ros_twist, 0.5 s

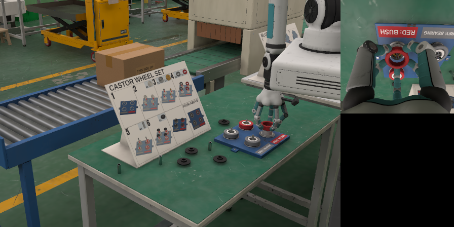R 246 -240 61, 0 0 -100, 93 37 0, 52, tips 0 -34 147, 33 -11 146, 20 27 147, -20 27 146, -32 -11 146. Base. Camera -46 1240 722, 40 -83 -39, -90 -44 1

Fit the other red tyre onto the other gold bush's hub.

twist: {linear: {x: 0.001, y: 0.001, z: -0.046}, angular: {x: 0.00, y: 0.00, z: 0.00}}
gripper: {position: 0.037}
thumb: {thumb_x: 0.000, thumb_y: 0.000, thumb_z: 0.000}
index: {index_x: 0.000, index_y: 0.000, index_z: 0.000}
middle: {middle_x: 0.000, middle_y: 0.000, middle_z: 0.000}
ring: {ring_x: 0.000, ring_y: 0.000, ring_z: 0.000}
little: {little_x: 0.000, little_y: 0.000, little_z: 0.000}
cmd_vel: {linear: {x: 0.000, y: 0.000}, angular: {z: 0.000}}
